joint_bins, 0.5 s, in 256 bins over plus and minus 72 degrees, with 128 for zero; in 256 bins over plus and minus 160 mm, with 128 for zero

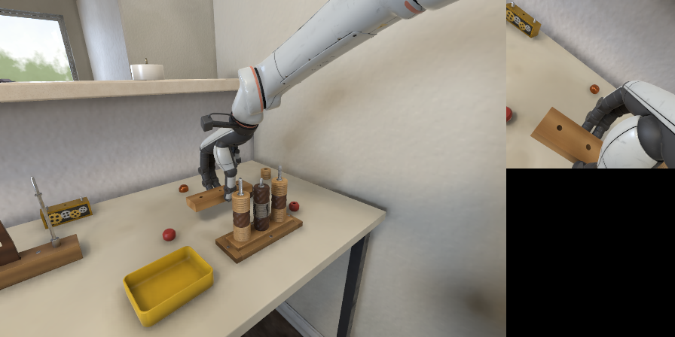R joints 6 11 104 -2 34 -19, 683 -28 80, -1 0 -100, 100 0 -1, 45, tips 21 33 177, 34 99 178, 9 99 178, -14 60 79, -31 60 72. Torso joints 347. Base. Camera 186 276 360, 72 -60 -36, -65 -76 -1

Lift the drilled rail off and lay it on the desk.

128 135 133 135 114 128 55 128 128 128 128 128 128 128 128 128 128 128 128 128 128 128 128 128 128 128
